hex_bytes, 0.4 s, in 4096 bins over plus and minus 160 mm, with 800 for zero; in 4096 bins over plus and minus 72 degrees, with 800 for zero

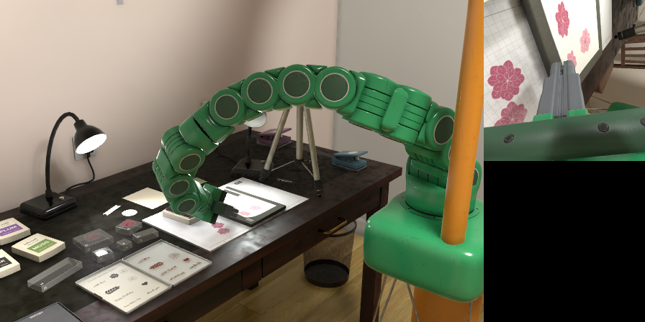R -40 691 1460, 60 54 60, 38 -84 38, 1. Camera 731, -1 35 94, 100 2 0

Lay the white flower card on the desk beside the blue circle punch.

7FE9DA6DE76F7FE7FAFFF
